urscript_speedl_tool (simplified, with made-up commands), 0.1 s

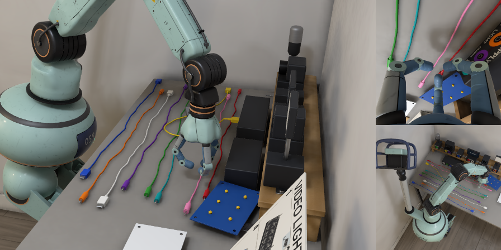R 46 608 973, -1 100 0, 98 1 -22, 22, tips 0 -19 133, 16 9 132, -17 10 133. Base. Camera 652, 1 45 89, 100 -3 0

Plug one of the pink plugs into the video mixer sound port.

speedl(in_tool([0.057, 0.012, 0.079, 0.00, 0.00, 0.00]), a=5)
rq_move(215)
set_thumb([0.000, 0.000, 0.000])
set_index([0.000, 0.000, 0.000])
set_middle([0.000, 0.000, 0.000])
set_base([0.000, 0.000, 0.00])
